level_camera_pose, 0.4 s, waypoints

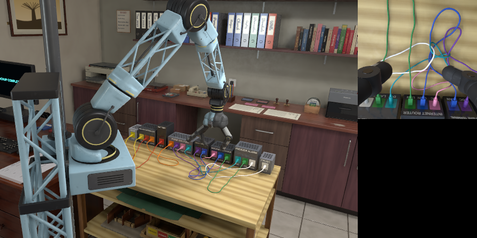R 195 571 1368, 0 100 1, -89 0 45, 66, tips 0 -46 172, 30 125 157, 0 44 173, -30 124 157. Base. Camera 1565, 1 31 95, 100 -4 0
R549643592500600501411500545066t500500500i500500500m500500500r500500500 B500500500

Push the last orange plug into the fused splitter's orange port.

R556640581500600500411500546067m500499501
